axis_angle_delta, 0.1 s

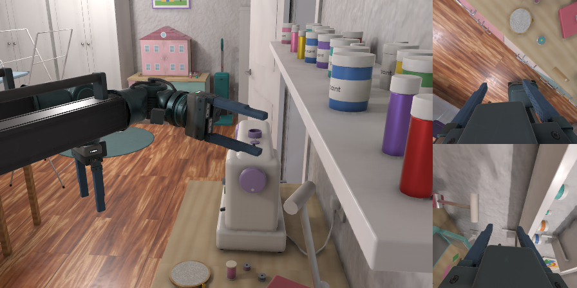R 888 -110 470, 29 -95 -12, 4 -12 99, 54. L 723 242 261, 0 0 -100, 0 -100 0, 80. Camera 435 -541 672, 61 72 -34, 76 -64 0

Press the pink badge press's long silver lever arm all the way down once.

right position: 0.0 0.1 -2.5; rotation: -0.94 -0.33 0.00 0.9
left position: 0.0 0.0 -2.8; rotation: 0.42 -0.91 -0.01 0.1
